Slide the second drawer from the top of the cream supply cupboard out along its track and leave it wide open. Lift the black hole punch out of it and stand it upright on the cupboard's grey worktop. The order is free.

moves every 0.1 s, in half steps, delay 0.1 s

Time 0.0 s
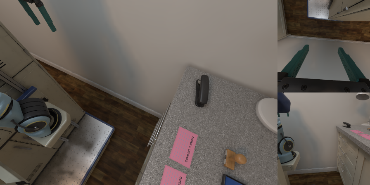C561 R404587372501600501410501544080e380530286

hold
R513506497503498500500
R532514494508496501495
R553526491513492499500
R573536486517488498497
R586544483521488497500
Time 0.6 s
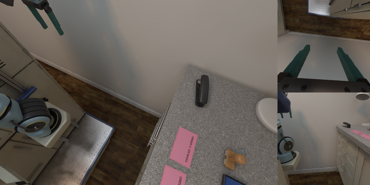C561 R413591371501600508408498540072e378530285

R590546482523488496497
R590548482523488493500
R589550483520490490497
R589552483521492487500
R588554482518494484497
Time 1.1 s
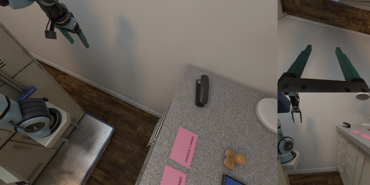C561 R438605367504596528404495529066e378531282

R587558477515496481500
R585558476514498480496
R584560474511500477500
R581562471507502475497
R579562468503506473500
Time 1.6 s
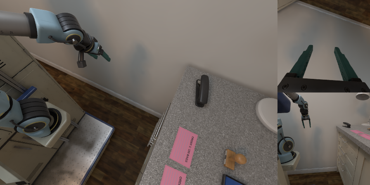C561 R461621361520589541404509526056e383530284

R579564465500508473497
R578564461496508471500
R577566457493510471497
R565558459492512475500
R550546466491510481500
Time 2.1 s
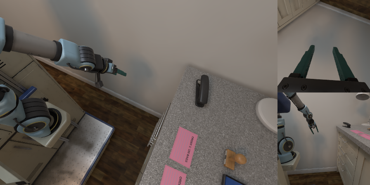C561 R483639351544582537412533533050e395529290

R543538473492508485500
R543538470491510487497
R554548458485512483500
R564558446480516480496
R568562441477518480500
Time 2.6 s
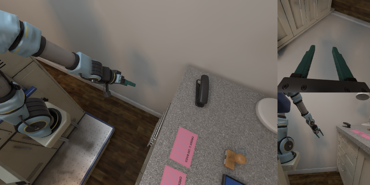C561 R497651342560577523421550537043e409531299

R569562439476518481500
R569562439473518481500
R568560438473520484500
R566556439471520488500e572564591
R566554439470518490500e566574594
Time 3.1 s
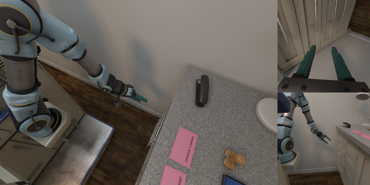C561 R516668325573568494438570535043e431542320

R566552442471518491500e564580588
R564550446472518493500e557586580
R552542459479514494500
R536528474486510496500
R519512488493506498500
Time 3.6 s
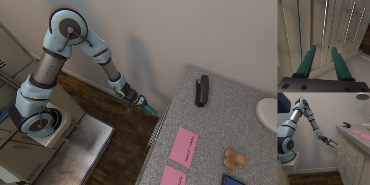C561 R533681312574559468447581526043e447562341

R506504498497502500500
hold
hold
R511506498500500500493
R526516496500500500485
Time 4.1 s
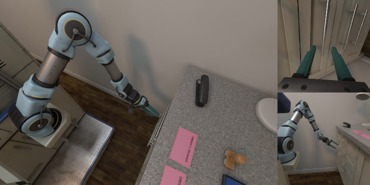C561 R534683311574558465448582524043e449566345

R536524492
R539526490500500500493
R535524488
R529522488
R525518489
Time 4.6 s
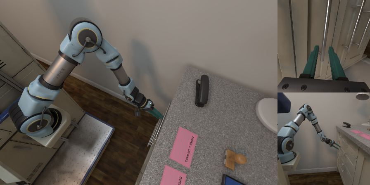C561 R544689309574558465448582524027e456574345

R520516490
R512508495
hold
hold
R500496500500500500474
hold
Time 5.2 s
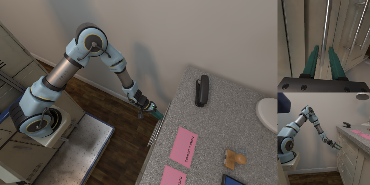C561 R548693307574558465448582524027e460578344

hold
hold
R499500498
R499500498500500500500
R497500500
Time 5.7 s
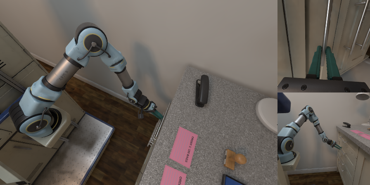C561 R548692307574557465448582525012e460577344

R486500505
R469500514
R445500525
R420500539e461478526
R402500546e450476531
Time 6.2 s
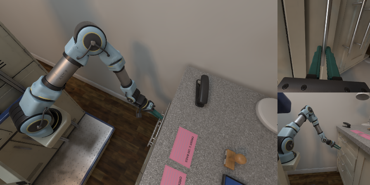C561 R544692309574557465450582526012e458577346

R401500547e445480535
R401500547e442482537
R402498546e441484536
R401498545e438486533
R399498546e436488533
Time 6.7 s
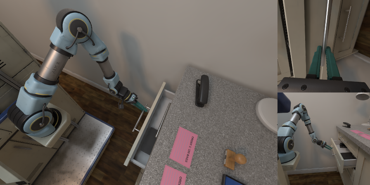C561 R517692322574557465449582526012e443571355

R399498546e434488531
R401498545e437490526
R402498543e455486510
R401498545e473486500
R399500543e490490495
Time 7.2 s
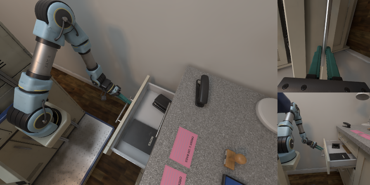C561 R490692335574558465449582526012e427568362

R399500543e493494498
R401500542e491500502
R402500540e494508508
R405500541e491512514
R410500537e490514516
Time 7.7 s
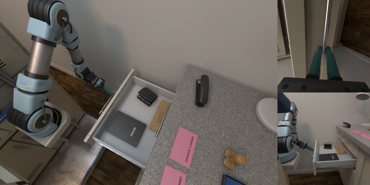C561 R464692348574557465449582526012e424567362

R427500529e496516514
R441500520e495514512
R454500514e501514510
R460500512e507516508
R463500509e502514509
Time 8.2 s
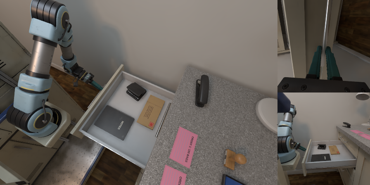C561 R446692357574558465449582526012e422570366

R467500508e492512509
R477500501
hold
hold
R490500495497498503518
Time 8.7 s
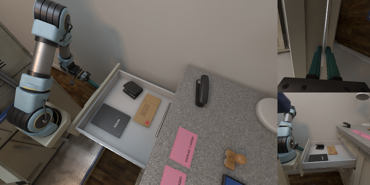C561 R441692359574557465449582526012e422572367

hold
hold
hold
hold
R500500500
R491492505
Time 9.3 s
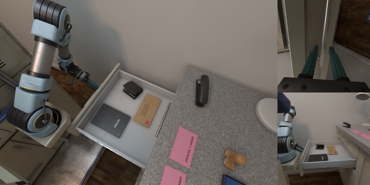C561 R439692359574558465448582524030e421572367

R475480514e493492495
R468472515503502500503e496486490
R472472514508504503500
R482470510515506508500
R491464505523510511500
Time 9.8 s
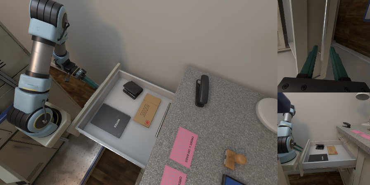C561 R434687362573559466447580527033e420568365

R501456504529514515500
R511454504532514515500
R518456503532516515500
R521456503532516515500
R527460503532516515500
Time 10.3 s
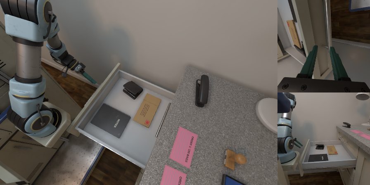C561 R435676363560576476443563553033e422550343

R531464502530518513500
R535468504530518513500
R540470503532518512500
R541476501532518512500
R543482500530520513500
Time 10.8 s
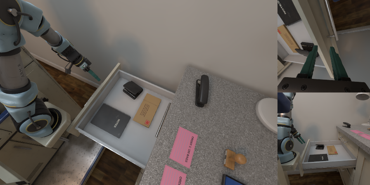C561 R444667364547588491447536577033e418537319

R547486499530520513500
R548490500532518512500
R548496497532518512500
R549500495532518512500
R549504492532518512500
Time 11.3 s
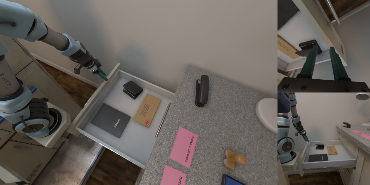C561 R456664364535593511460505591033e415533307

R548508488532518512500
R545512487533516514500
R543514486533514514500
R544516483535514512500
R542518482533514511500
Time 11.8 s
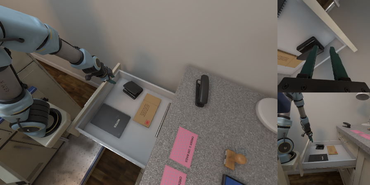C561 R469667362526590534476472593033e423534300

R538518480533514511500
R534518478535512512500
R533518477535512512500e575534452
R531518475536510511500
R529518475536510511500
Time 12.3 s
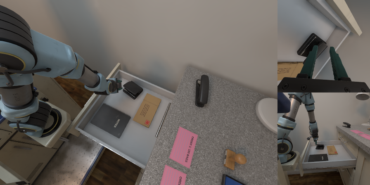C561 R480672356522578558492442581033e440541292

R526518475535508509500
R524516476536508508500
R523514477538508510500
R518514479536506511500
R517512480536506508500
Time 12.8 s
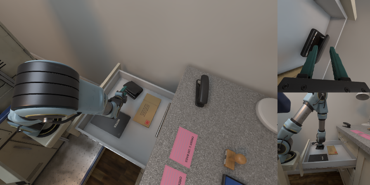C561 R487677350521556580505418557033e460556275

R515510487536504508500
R514508495536504508500
R510506502532504506500
R508504509525504504500
R506500510515502502500
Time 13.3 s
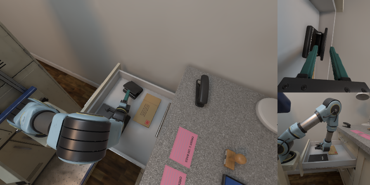C561 R491680347521529594514405526033e474577258

hold
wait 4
R498498501
hold
R498498501
hold
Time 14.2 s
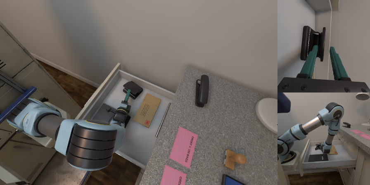C561 R492680348521523595515403520033e476582257

hold
R502502511
R507506526500500500497
R509510535e515518514
R508510536500498500497
R508508533
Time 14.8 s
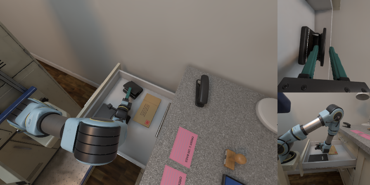C561 R493682354521523595515403520027e478584259

R506506532
R505506527
R506504522
R503502513
hold
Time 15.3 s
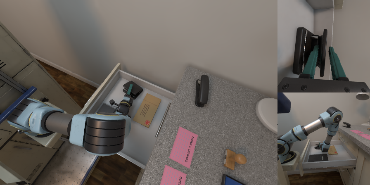C561 R495684362520523595515403520027e481587264

hold
R499498498500500500473
hold
hold
hold
hold
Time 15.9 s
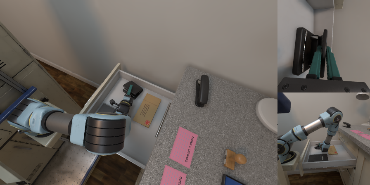C561 R495684362520523595515403520010e481588264

hold
R498496501
R500486500
R500474500
R500460500
R498448501
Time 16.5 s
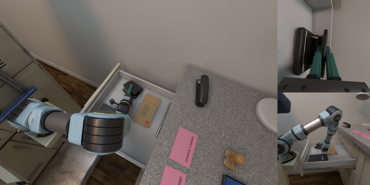C561 R495681362520523595516403520009e480585265

R499444498
R500452500
R500470500
hold
hold
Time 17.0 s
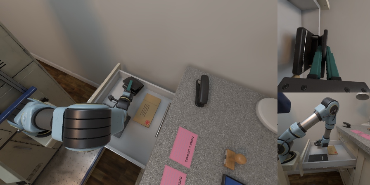C561 R495670362520523595516403520009e473573265

hold
hold
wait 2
R499498498502500499500
hold
hold
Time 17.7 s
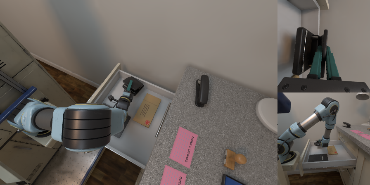C561 R495670362520523595515403520009e474574265

hold
R502468499500502500500
R506436495500504500500
R515412490498508501500
R524400487498510501500
R535396480498514501500e410414510
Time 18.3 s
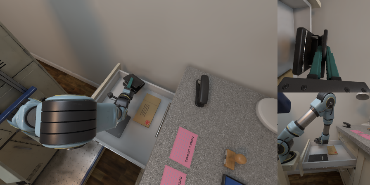C561 R497659360523524594517404520009e464562266

R543398473500516500500e409424511
R549400468500518497500e411436517
R555404465500520497500
R559406461500522497500
R559408459502522496500
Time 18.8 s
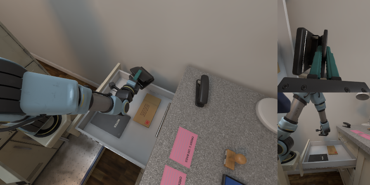C561 R509632353537526589521404520009e440542271

R561410457502524493500
R562412456502524493500
R565414453502524493500
R567418449502524493500
R569422448501524492500
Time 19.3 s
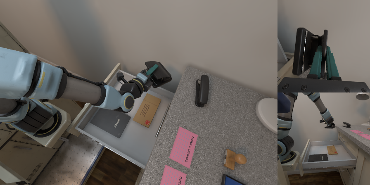C561 R526608342557524579520403515009e424535277

R573424444502524490500
R576430441503524492500
R576440438503522495500
R579450436503522495500e521508479
R584458432503524495500e530512474
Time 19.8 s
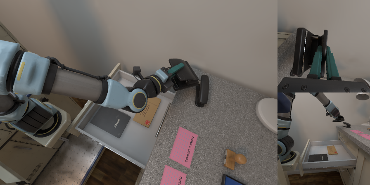C561 R547589327574518565517402509009e422534278

R587470429502522496500
R587480429502520496500
R587496429502520499500
R586510428501518502500
R585524430503516503500
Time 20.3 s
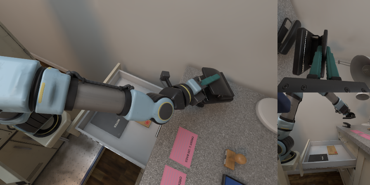C561 R571582308586516548516401504009e433539271

R581536434503516503500e563544466
R575552440502514506500
R567564443504512507500
R551570458501510507500
R533570474501510507500
